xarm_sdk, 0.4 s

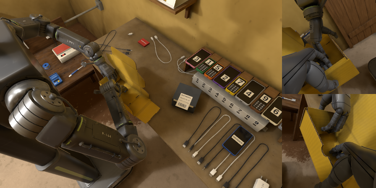R 336 -28 872, -13 -7 -99, 79 60 -15, 81, tips 13 -7 103, 18 89 104, 3 90 105, -10 90 102, -23 88 86. L 354 88 890, -7 -7 -100, -16 99 -6, 29, tips 12 -14 104, 18 -54 104, 3 -58 103, -11 -59 102, -23 -62 91. Base. Camera 167 -533 1668, 29 46 -84, 76 -64 -9
right.set_servo_cartesian([335.8, -28.2, 872.1, -171.4, -1.4, 127.2])
right.set_gripper_position(850)
right.move_thumb(13.3, -6.6, 102.8)
right.move_index(17.5, 89.4, 103.7)
right.move_middle(2.8, 90.1, 104.9)
right.move_ring(-10.1, 90.4, 102.0)
right.move_little(-23.5, 88.0, 85.7)
left.set_servo_cartesian([353.7, 88.0, 890.2, -176.8, -4.6, -171.1])
left.set_gripper_position(310)
left.move_thumb(12.0, -14.3, 103.7)
left.move_index(17.7, -54.4, 103.6)
left.move_middle(3.2, -58.0, 103.4)
left.move_ring(-10.5, -58.6, 101.6)
left.move_little(-23.1, -62.3, 91.2)
base.move(0.0, 0.0, 0.0)

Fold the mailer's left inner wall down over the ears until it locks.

right.set_servo_cartesian([330.8, -28.9, 858.2, -167.6, -2.6, 127.7])
right.set_gripper_position(847)
right.move_thumb(13.0, -6.1, 102.9)
right.move_index(17.6, 89.3, 103.8)
right.move_middle(9.2, 84.4, 108.0)
right.move_ring(-10.0, 90.7, 101.9)
right.move_little(-23.4, 88.2, 85.7)
left.set_servo_cartesian([354.0, 94.6, 878.5, -170.7, -9.5, -172.6])
left.set_gripper_position(0)
left.move_thumb(15.3, -47.5, 93.1)
left.move_index(17.5, -48.1, 101.4)
left.move_middle(3.3, -56.0, 102.5)
left.move_ring(-10.5, -59.6, 101.6)
left.move_little(-23.2, -62.1, 91.3)
base.move(0.0, -0.2, 0.0)
